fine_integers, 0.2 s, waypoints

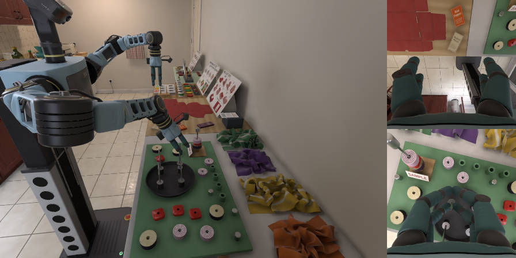R 510 -150 1009, 48 13 -87, 25 -97 0, 0, tips 19 -5 131, 19 8 131, -19 9 131, -19 -9 131. L 402 304 1170, 0 0 -100, 0 -100 0, 112, tips 19 66 131, 19 -66 131, -19 -66 131, -19 66 131. Base. Camera 455 -787 1444, 13 87 -48, 99 -14 2
50975,-14951,100936,-29487,-3685,-7839,0,1857,-524,13074,1857,787,13070,-1857,923,13113,-1857,-916,13111,40179,30444,116962,31401,8,-31,11170,1856,6611,13104,1857,-6610,13103,-1857,-6609,13104,-1857,6614,13101,0,0,0

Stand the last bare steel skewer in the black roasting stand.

50975,-14992,99583,-29480,-3690,-7852,0,1857,-241,12977,1857,466,12954,-1857,381,12882,-1857,-370,12873,40167,30448,116965,31394,8,-37,11170,1856,6611,13104,1857,-6610,13103,-1857,-6609,13104,-1857,6614,13101,-13,-18,-1
